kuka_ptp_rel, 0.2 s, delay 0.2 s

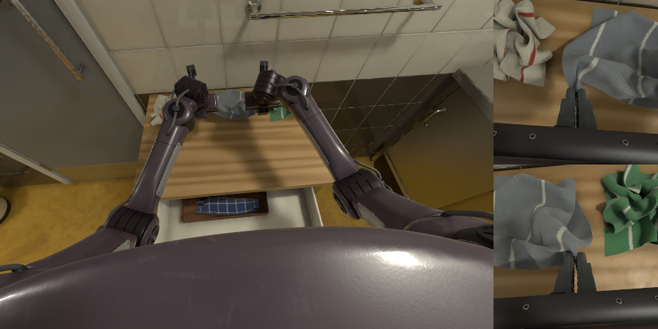R joints 33 11 -25 79 -41 -73 65, 653 -110 222, 49 0 -87, 0 -100 0, 4. L joints 27 2 -23 81 -4 -78 27, 654 88 225, 49 0 -87, 0 -100 0, 2. Torso joints 768. Base. Camera 121 -7 786, 47 -5 -88, -11 -99 0

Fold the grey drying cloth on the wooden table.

R: PTP_REL {A1 -0.14, A2 0.02, A3 0.11, A4 0.23, A5 -0.10, A6 -0.10, A7 0.03}
R: GRIP(3.8)
L: PTP_REL {A1 -0.05, A2 0.02, A3 0.01, A4 0.15, A5 0.00, A6 -0.09, A7 0.00}
L: GRIP(3.0)
